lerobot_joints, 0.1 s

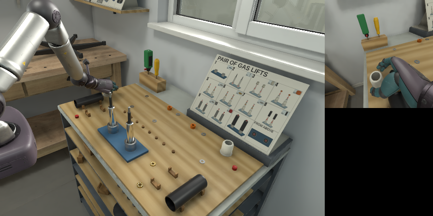R joints -34 58 5 93 43 -33 31, 606 373 57, 35 62 -70, 87 -50 0, 60, tips 15 9 124, 24 84 125, 6 84 125, -10 40 66, -21 39 60. Torso joints 718. Base. Camera 101 -680 629, 57 64 -52, 77 -64 5
{"j1.pos": -34.2, "j2.pos": 58.2, "j3.pos": 5.4, "j4.pos": 92.5, "j5.pos": 43.0, "j6.pos": -33.0, "j7.pos": 31.3, "grip.pos": 62, "thumb_x.pos": 15.3, "thumb_y.pos": 9.3, "thumb_z.pos": 124.2, "index_x.pos": 23.7, "index_y.pos": 84.0, "index_z.pos": 125.5, "middle_x.pos": 6.2, "middle_y.pos": 84.0, "middle_z.pos": 125.0, "ring_x.pos": -9.8, "ring_y.pos": 40.3, "ring_z.pos": 66.2, "little_x.pos": -21.4, "little_y.pos": 39.1, "little_z.pos": 60.1, "t1.pos": 718.0, "forward.pos": 0.0, "left.pos": 0.0, "turn_left.pos": 0.0}

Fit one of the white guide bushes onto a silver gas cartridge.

{"j1.pos": -34.6, "j2.pos": 58.9, "j3.pos": 5.3, "j4.pos": 91.7, "j5.pos": 43.2, "j6.pos": -33.3, "j7.pos": 31.1, "grip.pos": 63, "thumb_x.pos": 15.5, "thumb_y.pos": 9.5, "thumb_z.pos": 124.2, "index_x.pos": 23.8, "index_y.pos": 84.1, "index_z.pos": 125.5, "middle_x.pos": 6.2, "middle_y.pos": 84.1, "middle_z.pos": 125.0, "ring_x.pos": -9.8, "ring_y.pos": 40.3, "ring_z.pos": 66.3, "little_x.pos": -21.3, "little_y.pos": 39.1, "little_z.pos": 60.2, "t1.pos": 718.0, "forward.pos": 0.0, "left.pos": 0.2, "turn_left.pos": 0.0}
